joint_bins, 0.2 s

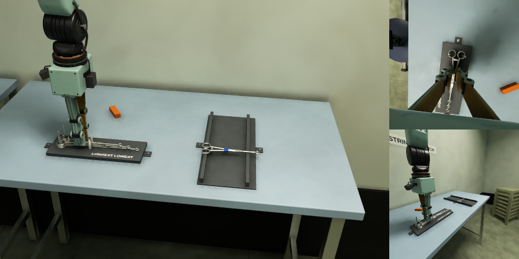R joints 7 41 124 0 15 82, 651 -80 45, 0 0 -100, 100 1 0, 15. Torso joints 156. Camera -389 -515 746, 85 8 -53, 11 -99 3

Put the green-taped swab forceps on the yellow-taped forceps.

128 128 128 128 128 128 51 128
